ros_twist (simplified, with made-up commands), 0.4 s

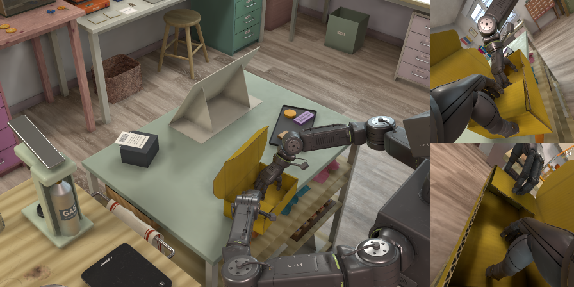R 568 -86 817, 0 -6 -100, 24 97 -6, 61, tips 12 3 105, 17 76 105, 3 76 105, -11 76 102, -23 77 90. L 525 61 872, 12 -21 -97, -49 84 -24, 60, tips 13 -3 104, 17 -76 105, 3 -76 105, -10 -76 102, -23 -76 91. Base. Camera -111 968 2027, 52 -58 -62, -74 -68 1

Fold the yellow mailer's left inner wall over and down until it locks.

right_twist: {linear: {x: 0.000, y: 0.000, z: 0.000}, angular: {x: 0.00, y: 0.00, z: 0.00}}
right_gripper: {position: 0.064}
right_thumb: {thumb_x: 0.000, thumb_y: 0.000, thumb_z: 0.000}
right_index: {index_x: 0.000, index_y: 0.000, index_z: 0.000}
right_middle: {middle_x: 0.001, middle_y: 0.001, middle_z: 0.002}
right_ring: {ring_x: 0.000, ring_y: 0.000, ring_z: 0.000}
right_little: {little_x: 0.000, little_y: 0.000, little_z: 0.000}
left_twist: {linear: {x: -0.001, y: 0.000, z: -0.013}, angular: {x: 0.09, y: 0.05, z: -0.11}}
left_gripper: {position: 0.052}
left_thumb: {thumb_x: 0.000, thumb_y: -0.015, thumb_z: 0.000}
left_index: {index_x: 0.000, index_y: 0.010, index_z: 0.000}
left_middle: {middle_x: 0.000, middle_y: 0.011, middle_z: 0.000}
left_ring: {ring_x: 0.000, ring_y: 0.013, ring_z: 0.000}
left_little: {little_x: 0.000, little_y: 0.017, little_z: 0.001}
cmd_vel: {linear: {x: 0.000, y: 0.000}, angular: {z: 0.000}}
